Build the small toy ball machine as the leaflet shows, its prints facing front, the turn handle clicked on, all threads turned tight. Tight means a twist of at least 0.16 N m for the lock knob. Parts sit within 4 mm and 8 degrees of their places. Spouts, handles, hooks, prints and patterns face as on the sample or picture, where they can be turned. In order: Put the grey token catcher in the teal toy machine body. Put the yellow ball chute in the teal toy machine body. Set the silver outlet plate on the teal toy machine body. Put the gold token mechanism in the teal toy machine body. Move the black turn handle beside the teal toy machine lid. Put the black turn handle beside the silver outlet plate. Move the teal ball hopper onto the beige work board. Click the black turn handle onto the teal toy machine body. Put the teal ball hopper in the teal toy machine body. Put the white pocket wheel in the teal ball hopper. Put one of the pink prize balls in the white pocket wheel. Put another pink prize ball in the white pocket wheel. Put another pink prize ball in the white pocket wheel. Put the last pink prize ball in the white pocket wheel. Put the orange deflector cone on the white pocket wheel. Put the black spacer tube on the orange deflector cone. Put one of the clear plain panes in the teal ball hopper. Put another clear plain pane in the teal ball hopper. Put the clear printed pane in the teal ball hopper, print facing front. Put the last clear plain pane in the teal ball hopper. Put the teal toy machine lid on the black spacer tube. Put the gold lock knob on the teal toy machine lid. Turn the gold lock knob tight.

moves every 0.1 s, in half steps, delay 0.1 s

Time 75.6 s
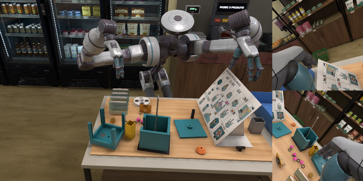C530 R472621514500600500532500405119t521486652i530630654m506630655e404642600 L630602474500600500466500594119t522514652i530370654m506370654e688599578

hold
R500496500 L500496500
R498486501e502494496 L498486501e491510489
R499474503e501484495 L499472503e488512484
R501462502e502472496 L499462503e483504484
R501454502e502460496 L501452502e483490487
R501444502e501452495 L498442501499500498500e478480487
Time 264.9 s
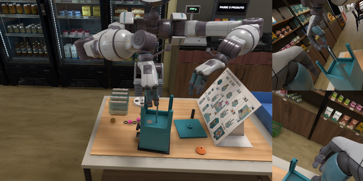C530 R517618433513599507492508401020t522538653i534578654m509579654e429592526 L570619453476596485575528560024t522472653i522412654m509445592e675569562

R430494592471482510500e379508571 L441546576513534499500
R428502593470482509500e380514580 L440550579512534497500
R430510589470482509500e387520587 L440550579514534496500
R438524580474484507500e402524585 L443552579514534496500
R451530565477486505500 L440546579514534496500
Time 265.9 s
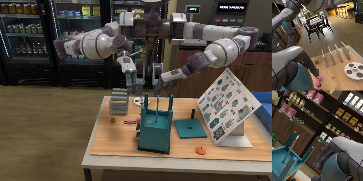C530 R494624462505595469515469406020t522538653i534578654m509579654e386601558 L540645494485597518598513511024t522472653i522412654m509445592e666581549

L438548580511534491500e445516452
R498500501 L438548580511534491500e439516450
L438550580509534492500e431518448
L438552580508534490500e429520449
L438548580508534490500e422520449
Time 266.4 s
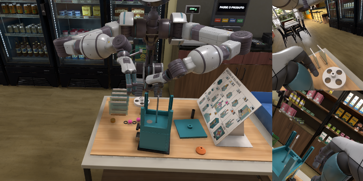C530 R493625462505595470515469406020t522538653i534578654m509579654e386601558 L524658516499596529598506481024t522472653i522412654m509445592e651585537

L441544576506532491500e420516453
L447542570506528491500
L457534556505522492500
L468526543503518493500
L484514524
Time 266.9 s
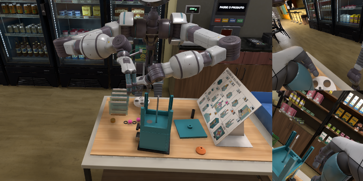C530 R493625462505595470515469406020t522538653i534578654m509579654e386601558 L511668534516593532590500456024t522472653i522412654m509445592e630590524

hold
hold
hold
L500516493e496506498
L499534487e493516497
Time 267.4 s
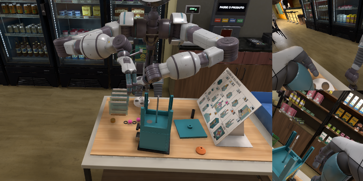C530 R494624462505595469515469406020t522538653i534578654m509579654e386601558 L510670535517593532589499455024t522472653i522412654m509445592e628591524

L499548487e492526498
L501548490e493528500
L501540497e495522499
L500528500e497514499
L500512500e497504499
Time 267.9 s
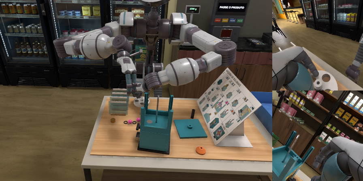C530 R494625462505595470515469406020t522538653i534578654m509579654e386601558 L510680533517593533589500455024t522472653i522412654m509445592e627596523

R500498500
hold
hold
Lt500498500i500501500
Lt499495500i500504500
hold
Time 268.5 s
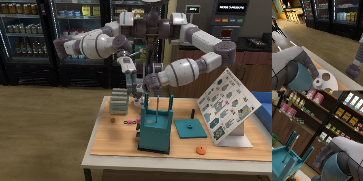C530 R494625462505595469515469406020t522538653i534578654m509579654e386601558 L510681533517593532589499455023t522472653i522412654m509445592e626597523

Lt499495500i500504500
Lt500495500i500504500
Li500504500
Lt500496500i500504500
Lt500495500i501504500
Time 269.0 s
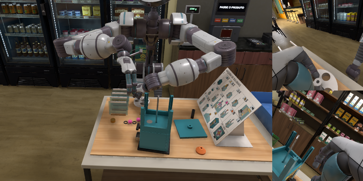C530 R494625462505595469515469406020t522538653i534578654m509579654e386601558 L510681533517593532589499455012t522465653i523418655m509445592e626597523

Lt500495500i501504500
Lt500495500i501504500
Lt500501499i500504500
Lt500496499i500502500
Lt500492498i500505498m500500498
Li501505498m500501496
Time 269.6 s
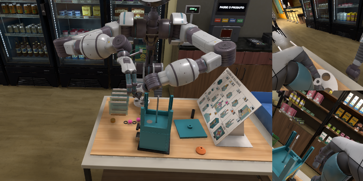C530 R494625462505595469515469406020t522538653i534578654m509579654e386601558 L510681533517593532589499455007t522462653i524423655m509445592e626597523

Lt500495499i500503499
Lm500500496
Lm500500496
Lm500500496
hold
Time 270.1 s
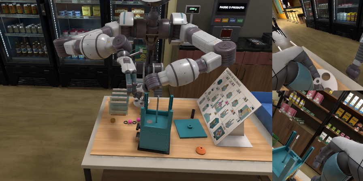C530 R494624462505595469515469406020t522538653i534578654m509579654e386601558 L510681533517593532589499455006t521460653i523422655m509446586e627597523

Lm500499497
hold
L500498500
L501484497
L501468495500496500500
L506450480500488500500e524472509
